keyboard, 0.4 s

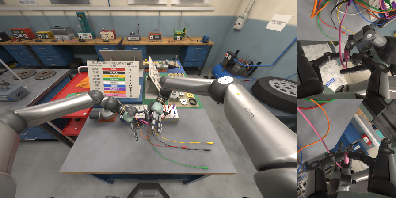R -5 525 320, -49 51 -70, 50 -50 -71, 4, tips 0 -12 128, 23 88 141, 0 9 130, -23 86 142. L -13 513 324, 82 54 -17, 48 -51 71, 23, tips 0 21 129, 23 -103 129, 0 -19 130, -23 -103 129. Base. Head 0 44. Camera 688, 0 70 72, 100 0 0

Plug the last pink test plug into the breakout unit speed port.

R> x4 L> a2 f2 s2 x11 thumb 0 -6 0 middle 0 6 0
